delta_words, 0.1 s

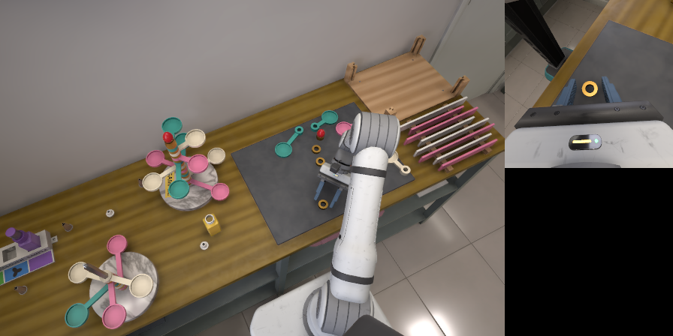R 198 1139 497, -36 71 -60, -86 -1 51, 48. Base. Camera 1193, -4 87 48, 100 5 0

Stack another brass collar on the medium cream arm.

R down 19 away 1
